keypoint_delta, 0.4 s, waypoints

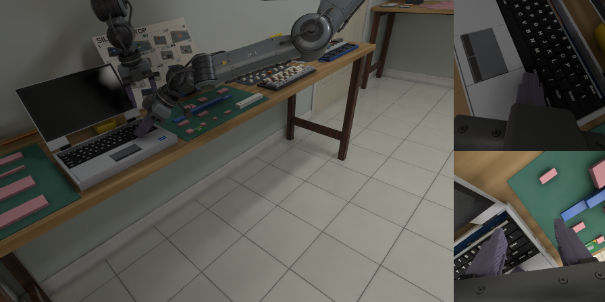R -300 352 878, 9 100 3, 93 -9 35, 66. L -299 405 749, -71 68 -18, -24 0 97, 0. Base. Camera 446, -5 55 83, 100 8 0

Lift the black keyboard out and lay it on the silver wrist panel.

R427505446522511538543475391 L505515497506507503506507503 B500500500
